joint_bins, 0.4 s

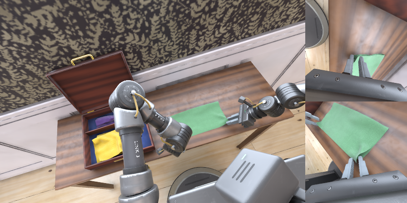R joints 96 64 -122 138 -30 -15 98, 382 -214 27, 21 57 -80, 80 -57 -19, 16. L joints 107 -2 -124 142 -65 -38 138, 381 75 25, 39 -18 -90, 92 3 39, 16. Torso joints 609. Base. Camera 128 145 883, 51 -1 -86, -26 -95 -15

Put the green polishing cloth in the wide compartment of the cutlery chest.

142 143 127 130 113 148 126 53 149 135 121 133 163 147 105 54 127 128 128 128
